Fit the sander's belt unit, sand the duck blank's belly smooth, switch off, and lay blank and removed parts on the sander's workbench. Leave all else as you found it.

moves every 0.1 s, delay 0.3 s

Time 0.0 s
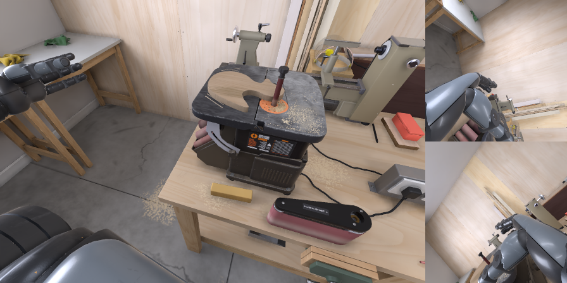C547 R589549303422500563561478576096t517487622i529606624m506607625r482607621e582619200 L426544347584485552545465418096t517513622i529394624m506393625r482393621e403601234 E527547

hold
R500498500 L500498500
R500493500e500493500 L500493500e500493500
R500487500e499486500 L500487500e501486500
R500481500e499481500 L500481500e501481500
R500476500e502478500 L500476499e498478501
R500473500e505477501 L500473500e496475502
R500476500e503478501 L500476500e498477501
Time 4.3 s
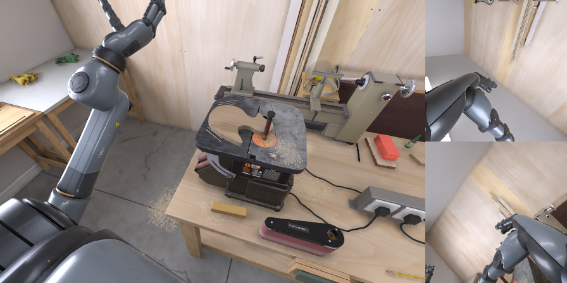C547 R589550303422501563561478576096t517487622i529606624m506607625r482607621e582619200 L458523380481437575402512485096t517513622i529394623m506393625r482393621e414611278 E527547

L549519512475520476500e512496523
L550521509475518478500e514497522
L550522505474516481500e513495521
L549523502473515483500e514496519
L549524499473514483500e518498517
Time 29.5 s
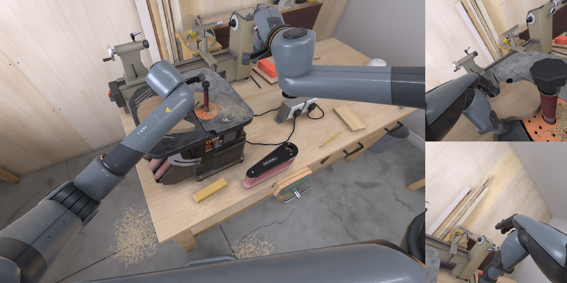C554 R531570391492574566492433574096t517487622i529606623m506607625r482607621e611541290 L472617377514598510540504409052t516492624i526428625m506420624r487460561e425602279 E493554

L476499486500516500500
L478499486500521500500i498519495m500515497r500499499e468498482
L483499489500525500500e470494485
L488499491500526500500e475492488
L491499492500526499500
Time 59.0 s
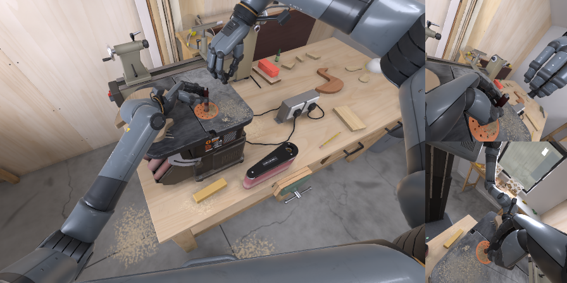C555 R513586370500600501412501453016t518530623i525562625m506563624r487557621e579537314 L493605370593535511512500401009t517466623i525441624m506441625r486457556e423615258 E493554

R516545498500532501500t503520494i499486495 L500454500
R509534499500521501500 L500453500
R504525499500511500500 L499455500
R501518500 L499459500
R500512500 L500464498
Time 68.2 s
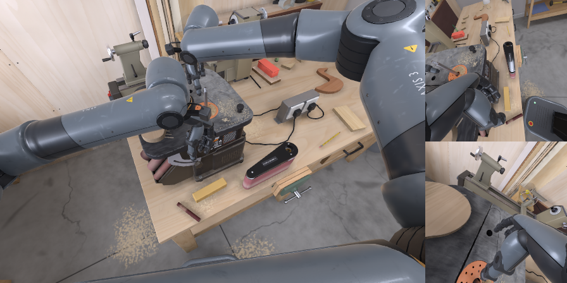C555 R486608386506597477473524593056t517497624i528596625m506544575r487540567e560535318 L488608320493589455447458426032t517478623i526429624m506429624r487460566e400572286 E493554

L452475525510500487500
R502500500 L457482528517495493500
L461488529524491498500
L463493529527489500500
L464495530527488501500
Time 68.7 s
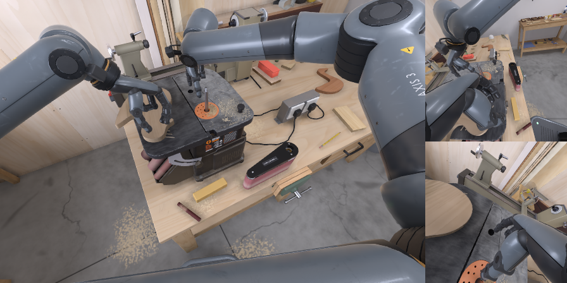C555 R486609386507597477473524593056t517497624i528596625m506544575r487540567e559536318 L462591331519591464434485427032t517478623i526429624m506429624r487460566e382567265 E493554

R500500500 L465497531527488501500
L466498531526489500500
L472499526522490500500
L479499520517493500500
L489500511509496500500
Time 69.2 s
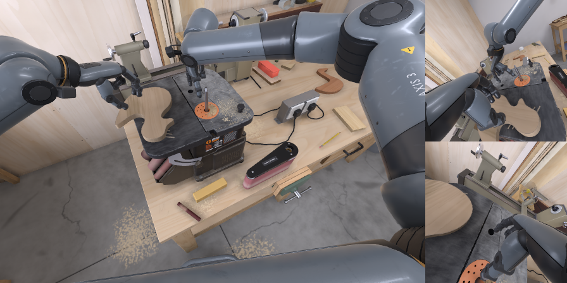C554 R486609386507597477473524593056t517497624i528596625m506544575r487540567e560536319 L443587349522596516450525417032t517478623i526429624m506429624r487460566e375565248 E493554

L497500503503498500500
hold
hold
L500501500
hold
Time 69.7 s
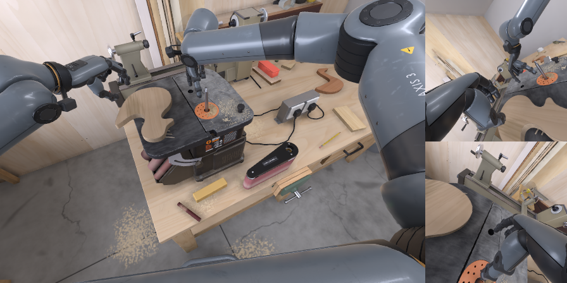C555 R486609386507597477473524593056t517497624i528596625m506544575r487540567e560536319 L436586357520591537457542420032t517478623i526429624m506429624r487460566e375570242 E493554

R499500500
L500501500
hold
hold
hold
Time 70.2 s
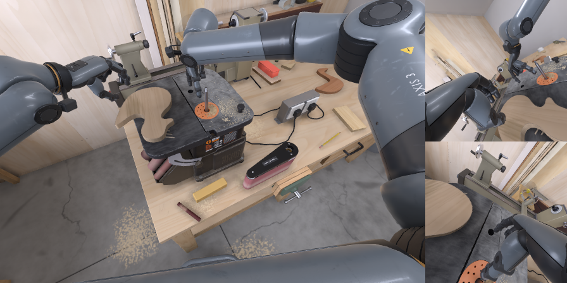C555 R486609386507597477473524593056t517497624i528596625m506544575r487540567e560536319 L436586357520591537457542420032t517478623i526429624m506429624r487460566e375570242 E493554

R499504500499500500500
R499509500498500500500
R499514500498500499500
R499516500498500499500
R500515501e493504501
R500513500e497503500
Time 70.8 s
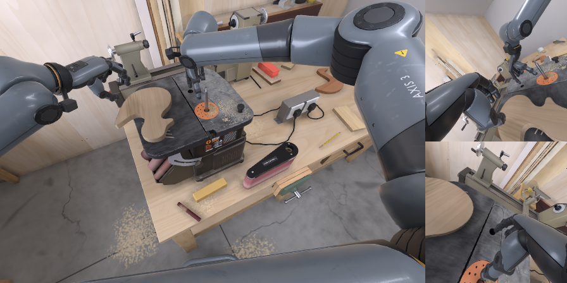C554 R486612386507597475473526593056t517497624i528596625m506544575r487540567e559537319 L436587357520591537457542420032t517478623i526429624m506429624r487460566e375570242 E493554

R500512500
R500512500
R501510500
R500508500
hold
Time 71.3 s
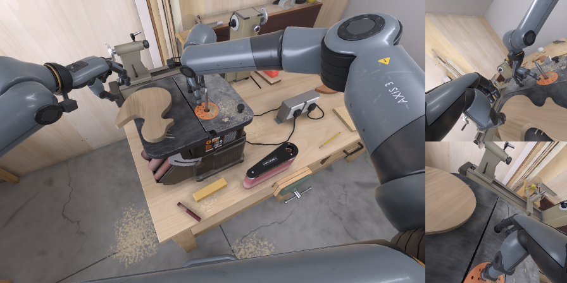C554 R486620386507596474474527592056t517497624i528596625m506544575r487540567e556541319 L436587357520591537457542420032t517478623i526429624m506429624r487460566e375570242 E493554

hold
Ri500503499
hold
R500503501
R499503503
R498503505i500504499
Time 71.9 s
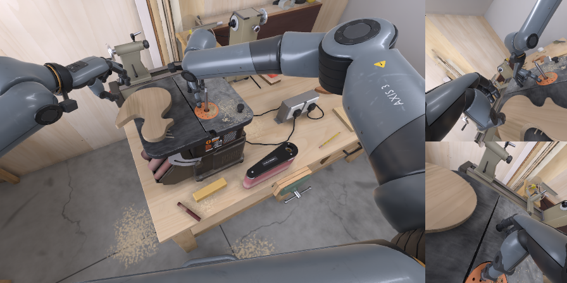C554 R485622387507596475473526593056t517497624i528594625m506544575r487540567e556543320 L436587357520591537457542420032t517478623i526429624m506429624r487460566e375570242 E493554

R497502507
R496501508i501507499
R497498508502500500500i501509498
R497494506505500501500i501511498
R498490504508500503500i501513497
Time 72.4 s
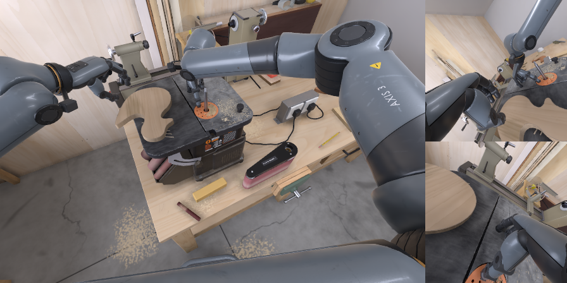C554 R485622388507596475473526593054t517497624i528590626m506544575r487540567e554543321 L436586357520591537457542420032t517478623i526429624m506429624r487460566e374570243 E493554

R498488503509500503500t500502500i501511498
R498492504507500502500t500504500i501508498
R497497506t500504500
R496500507t500503500i500501499r500500499
R496499508t501516501i500490500m500500498r500500498
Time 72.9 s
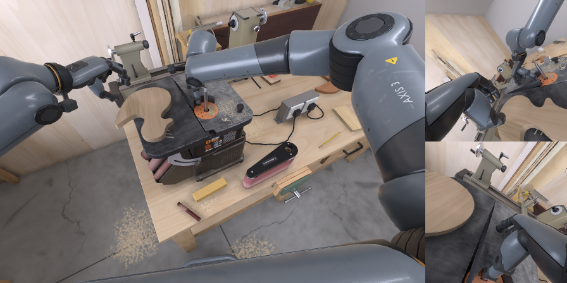C554 R485618388504599486472515595052t517498624i527589626m506544575r487540567e559541320 L436586357520591537457542420032t517478623i526429624m506429624r487460566e375570243 E493554

R496499508t502529500i499480498m500500497r500500497
R497500507t502536498i498477496r500500497
R498500505t504537497i498477494m500500497r500500497
R499499503t508543493i498473491m500500497r500500497
R499498502m500500497r500500497e501496499
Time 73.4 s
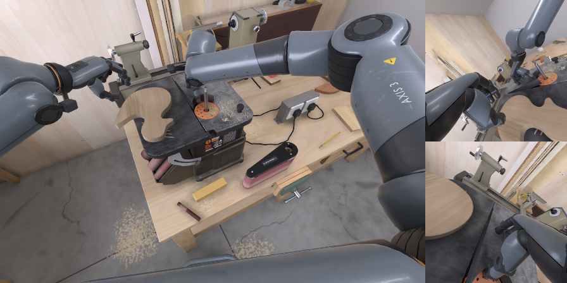C554 R484618390504599487472514595043t513501624i526578626m506544573r487540565e559541320 L436587357520591537457542420032t517478623i526429624m506429624r487460566e375570243 E493554

R500498501t509542493m500500497r500500497e500496500
R500498502501501501500t509540493i497471491m500500497r500500497e500495500
Re501498500 L500500501
Rt510538494i498471492m500500497r500501498
L500501501
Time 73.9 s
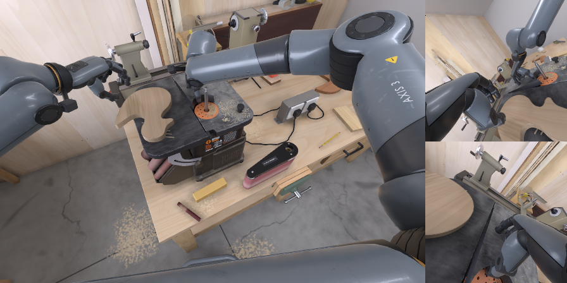C554 R484618389504599487472514595039t512505623i526579625m506544568r487540560e559540319 L436586357520591537457542420032t517478623i526429624m506429624r487460566e375570242 E493554

hold
Rt511538494m500501498r500501499
R499497503
R499491504503501501500
R499484504506501502500
R498475505510501503500
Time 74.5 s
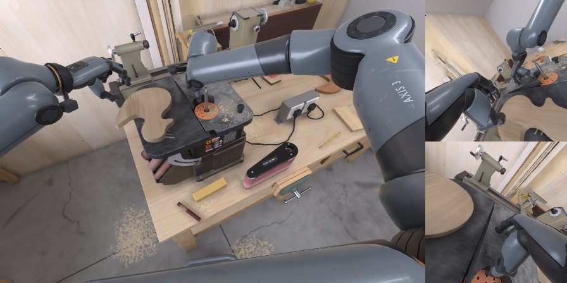C554 R484619389504599487472513595039t512505623i526579625m506544565r487541558e559540319 L436587357520591537457542420032t517478623i526429624m506429624r487460566e375571242 E493554

R495472503511501502500t510538493i497470491r500501499
R478476496509498496500
R463485482505494488500e466488501
R464491463503494489500t506536494i497468492e473484499
R477494447502497494500e494484497
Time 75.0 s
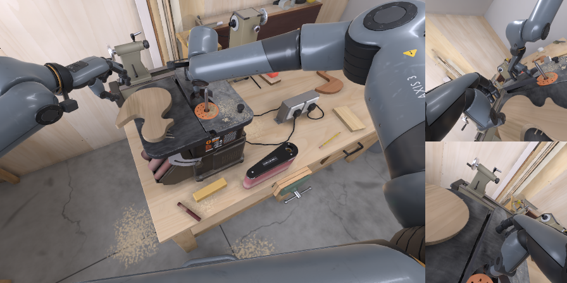C554 R483610390501600499471502596040t516506624i527580625m506545564r487542557e563536318 L436587357520591537457542420032t517478623i526429624m506429624r487460566e375571242 E493554

R495495439502499499500e512487497
R507495438502500502500e521487496
R512496438501501504500e522488495
R510497438500501503500e518493496
R504498438500501503500e512495497
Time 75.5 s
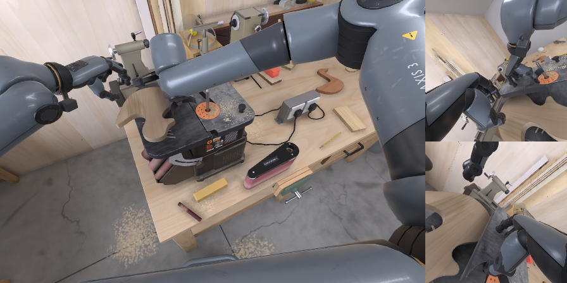C555 R472605369515599505465500594039t517507624i527581625m506545564r486543556e558529317 L436587357520591537457542420032t517478623i526429624m506429624r487460566e376570242 E493554

R497498439501501503500t504535494e501496499
R486499441500500503500e485497501 L498500499
R476501444498499502500
R466504451497498502500
R457506457497498502500
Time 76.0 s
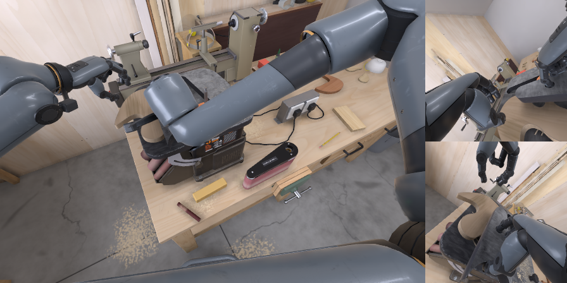C555 R473604336508599508466495594039t517507624i527581625m506545564r486543556e564525316 L436587357520591537457542420032t517478623i526429624m506429624r487460566e375570242 E493554

R453507460497498502500e449509498
R453506460497498502500e448509493
R454506460497498502500e449511489
R456509461497497502500e453514487
R463522465497494502500e462519488
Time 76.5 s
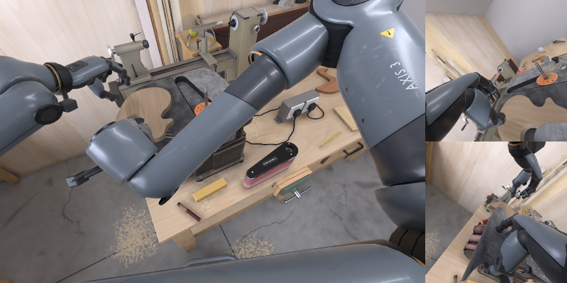C555 R454606310504600504464497593039t516507623i527581625m506545564r486543556e542528316 L436587357520591537457542420032t517478623i526429624m506429624r487460566e375570242 E493554

R473537473495490501500e474523491 L501500500
R489549486494486500500e491526498
R504557498494483499500e505526505
R512560504495482499500e510526506
R515561505495483499500e511527505
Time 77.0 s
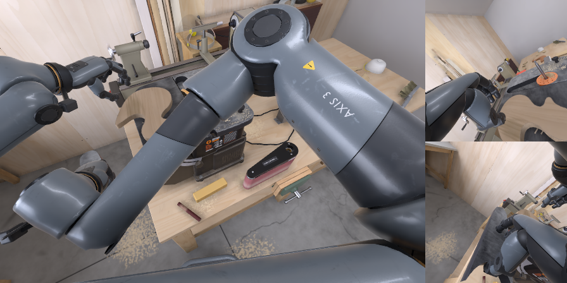C554 R433617291502600498455503589039t516507623i527581625m506545564r486543556e519537311 L436587357520591537457542420032t517478623i526429624m506429624r487460566e375570242 E493554

R518561504495485498500e512530504
R521559505497489499500e511532502
R527558505504503503500e518546500
R533554505510517507500e529569494
R535551505512523508500e539584483
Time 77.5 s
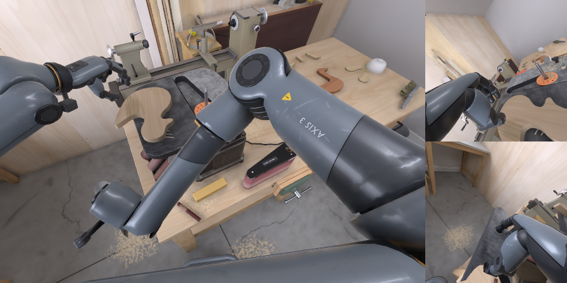C555 R437648291508599489431513571039t516507623i527581625m506545564r486543556e521552312 L436587357520591537457542420032t517478623i526429624m506429624r487460566e375570242 E493554

R534550506512522507500e541583471
R526550509508514504500e534564468
R516548511e523543472
R509536509e514528478
R505523504
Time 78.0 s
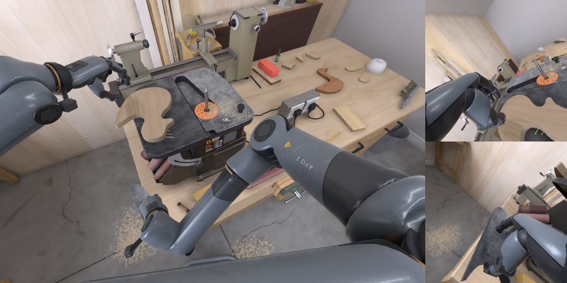C555 R452677294498600503451496587039t516507623i527581625m506545564r486543556e537587305 L436586357520591537457542420032t517478623i526429624m506429624r487460566e375570242 E493554

R503514501
R502510500
R501505500
hold
hold
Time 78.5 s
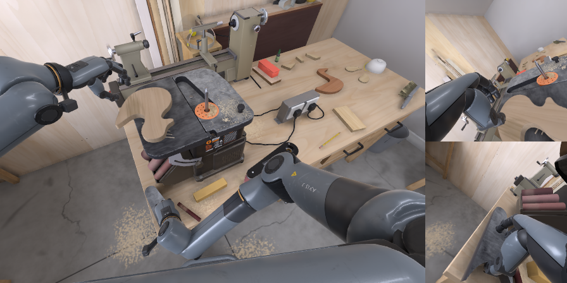C555 R456694298498600506454493589039t516507623i527581625m506545564r486543556e543601295 L436587357520591537457542420032t517478623i526429624m506429624r487460566e375570242 E493554

R500502499
R500503500
hold
R501503500
hold
hold
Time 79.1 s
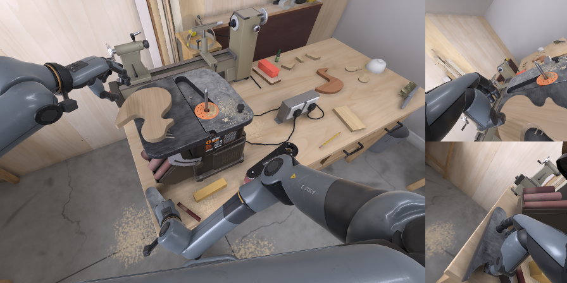C554 R456696298497600506454494589039t515507623i527581625m506545564r486543556e542602295 L436587357520591537457542420032t517478623i526429624m506429624r487460566e375570242 E493554

Lt505498501i500496501m500499500
Lt529485498i502480500m500487503r500501507
Lt548465486i505453491m500461502r500491533
Lt548446469i506443480m500441493r497451552
Lt522438457i505453477m500438479r492407532
Lt496450462m500460480r492408502
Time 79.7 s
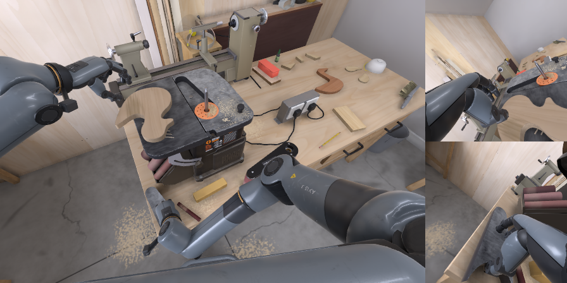C554 R456696298497600505454494589039t515508623i527582625m506545564r486543556e542601295 L436587357520591537457542420035t533471624i527418625m506422626r487461570e375570242 E493554

Lt486471478i501490492
Lt493491493i500501501m500497497
Lt497506506i497523517m500522513r500504503
Lt493520512i494555527m500568514r504543517
Lt481534512i492576520m500595482r508586500
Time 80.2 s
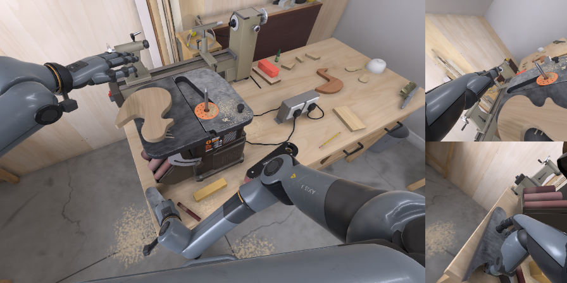C554 R456696298497600505454494589039t515508623i527582625m506545564r486543556e542601295 L436587357520591537457542420027t563400576i533361601m506353608r479362604e375570242 E493554

Lt469543503i494566507m500578456r507587464
Lt470537496i496539498m500538454r504556452
Lt479525493
Li500503499m500501492
Lt491504494i500498500r500501494
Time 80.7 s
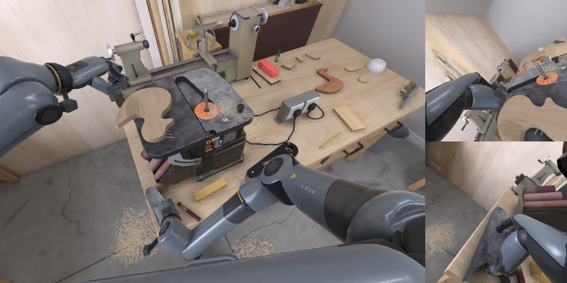C554 R456696298497600505454494589039t515508623i527582625m506545564r486543556e542601295 L436587357520591537457542420000t540437588i525441627m506453590r487453593e375570242 E493554

R500502500t503518499i498483498 Lt491503496i500496501r500500495
R499501500t499500500i500499500 Lt491503495i500495502
R499500500t500499500i500501500 Lt491504496i501491504
Rt500498500i500501500 Lt491504494
R500495499t501498500i500501500 Lt491504496i501491504
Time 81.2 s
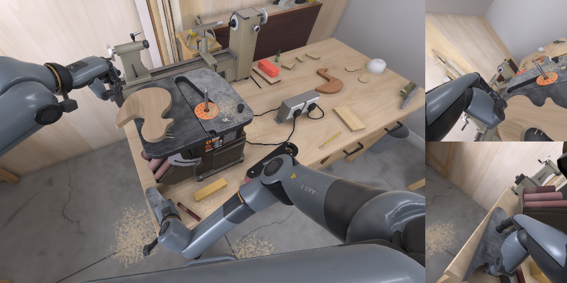C554 R456696298498600505454494589040t515507623i527582625m506545564r486543556e542601295 L436587357520591537457542420000t535453587i523464618m506456575r487460568e375570242 E493554

R501486499t501498500i500502500 Lt492503495i501490504
R501474500t502494500i501507500m500499504r500499504e506490512 Lt497501497
R502465500t502496500m500500506r500497506e508485516 Lt498500498i500498501
R510457497501502506500t501498500i500504500m500500506r500498507e521485516
R522450493502506515500t500501500m500500506r500499506e540488514 Lt499499499
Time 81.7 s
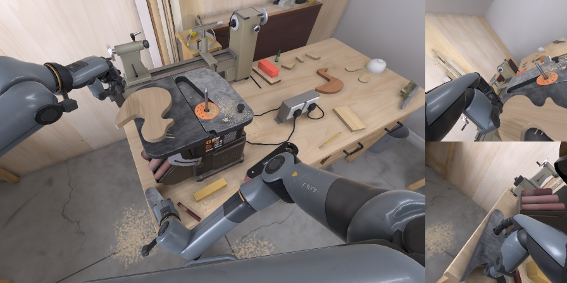C554 R456691297497600506454493589045t515504623i527585625m506545564r486543556e543601295 L436587357520591537457542420000t526457582i523455622m506456575r487460567e375570242 E493554

R532445490502509522500m500500505r500500505e553490509 L506502502499501501500i500501500
R537443490502510525500t500501500m500499504e558489502 L516503507498504502500
R538444496504510525500t500494500i500506500e555488497 L526507513497507503500t499499500i500502500
R537446506507512523500t500489500i501511500e549486495 L533511518496509504500
R534449519510513518500t500489499i501511499m500500501e539485495 L537513520495510504500i500499500
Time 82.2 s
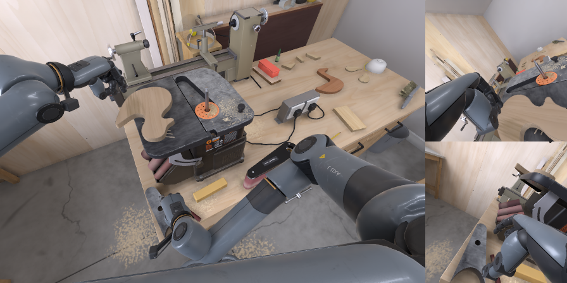C554 R465665294474596510466481592049t516501623i528590625m506544573r487540565e560593303 L437587358519591536456541420000t524457581i523454623m506456575r487460567e375570243 E493554

R529452531513514513500t501494499e530484497 L538513521495511504500
R526455539515514510500e522484499 L537513520495510504500
R525457542515515509500e519484499 L538514519495510504500i500501500
R525458544515515509500e516484499 L538515519495510504500
R524460546516515509500e513485500 L538516518496509504500
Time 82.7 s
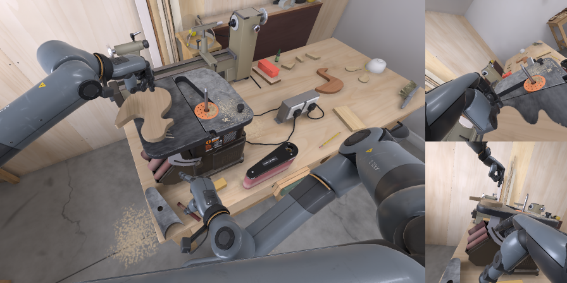C555 R482636304449579535497458591064t517490623i528599626m506544575r487540566e583585301 L456594367518595524439530427000t523456581i523454623m506456575r487460567e383574263 E493554

R521464547511516508500e510488500 L537519518497508504500i500499500
R517469546503516508500 L535521518497508504500
R512475543493517507500e507500495 L528522514498506503500
R509480540483517507500 L517524507
R506484538477517507500 L506522502
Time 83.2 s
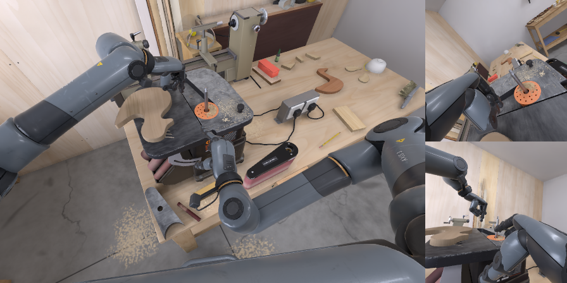C555 R495614329452559565528441575064t517490623i528598626m506544575r487540566e592577301 L476603377514598513425519436000t523456581i523454623m506456575r487460567e398575283 E493554

R504487538475517506500 L500519500
R503489538475516506500e488495511 L499512500
R503490540475516507500e484494513
R504490537478515506500e483495513
R503492529482512505500e484496511
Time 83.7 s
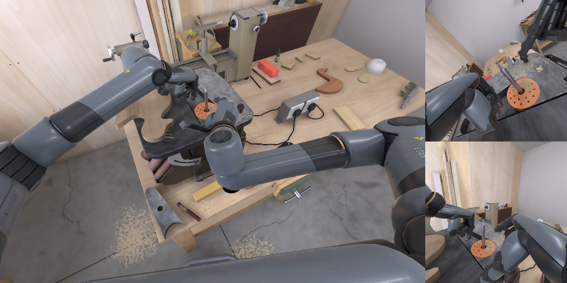C554 R499605351463576554558474577064t517490623i528598626m506544575r487540566e593576301 L482615380512599511423517439000t523456581i523453623m506456575r487460567e407579288 E493554

R503495517488508503500
R501496506
R500499500
hold
hold
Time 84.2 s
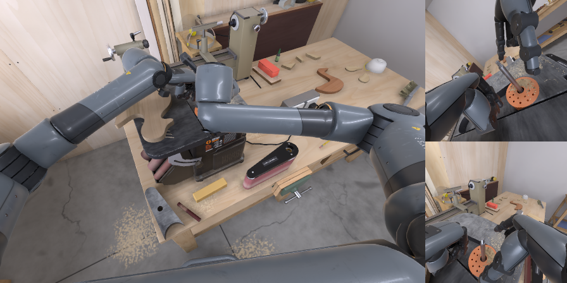C555 R501601365465587535575504566064t517490623i528598626m506544575r487540566e585573306 L482615380512599511423517439000t523456581i523453623m506456575r487460567e407579287 E493554

hold
hold
R499500500
L500499500
hold
hold
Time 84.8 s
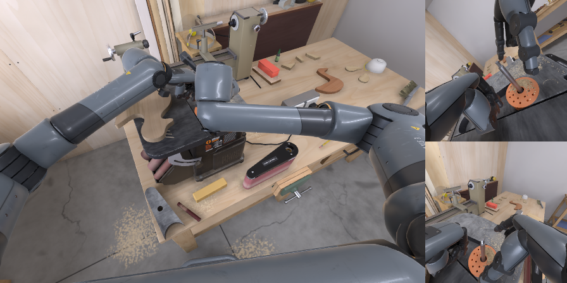C555 R501601365465587535575503566064t517490623i528598626m506544575r487540566e585573307 L482615380512599511423517439000t523456581i523453623m506456575r487460567e407579288 E493554

hold
R500501501 L500509500
R499504501 L500517499
R497506502 L500522499500501499500
R496507503 L500519500
R496508504 L503512498
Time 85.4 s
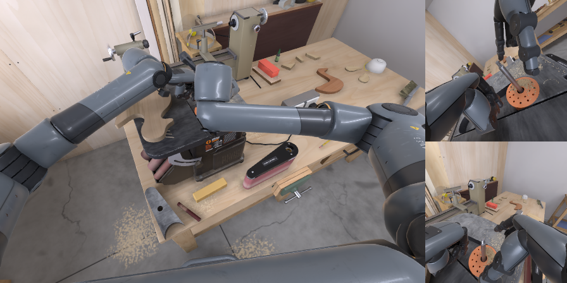C554 R501601365465587535575503566064t517490623i528598626m506544575r487540566e585573307 L482616380512599511423517439000t523456581i523453623m506456575r487460567e407580288 E493554

R496508503500500501500 L506504495
R496508503 L508500494
R496508503 L508499495
R496508503 L507497496499500500500i500497502
R498507502 L507493496
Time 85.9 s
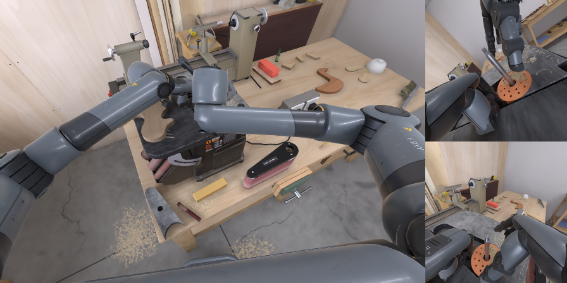C555 R499605367465587535575504566064t517490623i528599626m506544575r487540566e583575307 L484624379514598511422517439000t523456581i523453623m506456575r487460567e408583286 E493554

R500505501 L507489496i500498501
R501503500 L506486495i500502499
L506485495
L506486496
R501499499 L505488496500501500500i500501500
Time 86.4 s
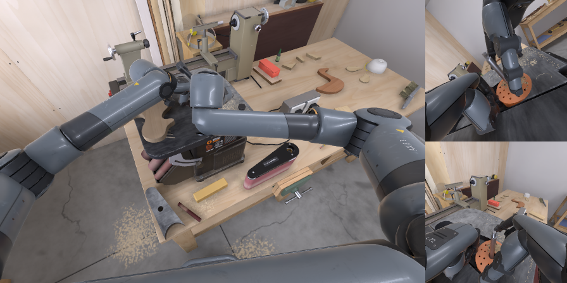C555 R498610369465587535575504566065t517490623i528599626m506544575r487540566e582576307 L485622378513599510423517439000t523456581i524452624m506456575r487460567e409582286 E493554

L505490496
L504493496
Li500497501
R500499499 Li500496501
Li500496501
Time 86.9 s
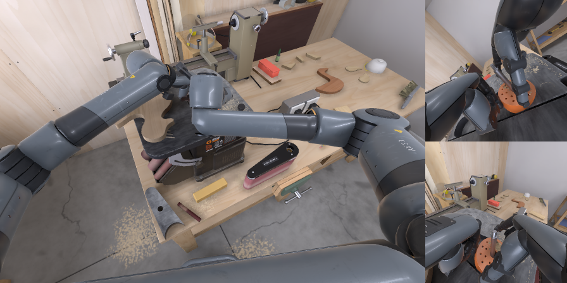C555 R497610369464587535575504566065t517490623i528599626m506544575r487540566e581576307 L485616378513599511423517439000t523456581i523456623m506456575r487460567e408580287 E493554

hold
L503499497i500496501
R502499498
Li500496501
R502499498 Li500495501
hold
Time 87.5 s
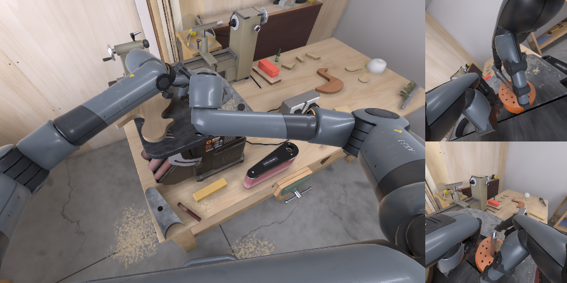C555 R497610369464587535575504566065t517490623i528599626m506544575r487540566e581576307 L485615378513599511422517439000t523457581i523454623m506456575r487460567e408580287 E493554

hold
hold
R497510503e496499502 Li500495502
R494519506
R494521505499500500500
R497518502 L504500498
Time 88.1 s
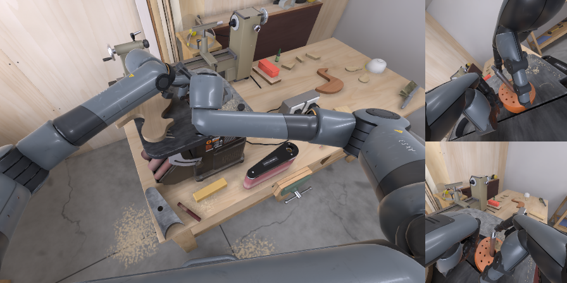C555 R497610369464587535575504566065t517490623i528599626m506544575r487540566e581577307 L485615378513599511422517439000t523457581i523453624m506456575r487460567e408580287 E493554

R500510500
L505499498
R502500499i501504499 Li500497501
Rt499507501i500503499
Rt499509501
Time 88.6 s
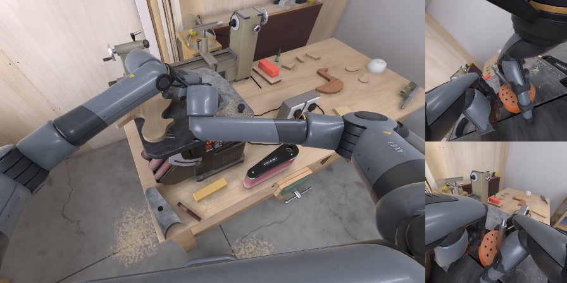C555 R495619371465587534575504566065t517490623i528600625m506544575r487540566e578579307 L485615378513599511422517439000t523456581i524452624m506456575r487460567e408580287 E493554

Rt500508501
Rt500506500
Rt500505500
Rt500505500i500499500
Rt500507500
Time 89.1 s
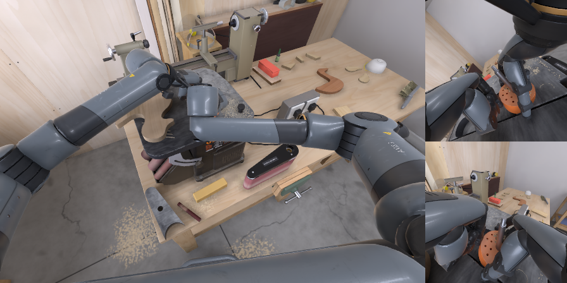C555 R495619371464587534575504566059t517498624i529603625m506544575r487540566e578579307 L485615378513599511423517439000t523456581i523453624m506456575r487460567e408580287 E493554

Rt500503500i500497501
Rt500507501i500493502m500500499r500500499
Rt500513501i499487503m500500497r500500497
Rt500520500i499481503
Rt500520500i499484502m500500497r500500497
Rt500520499m500500497r500500497 Li500497501
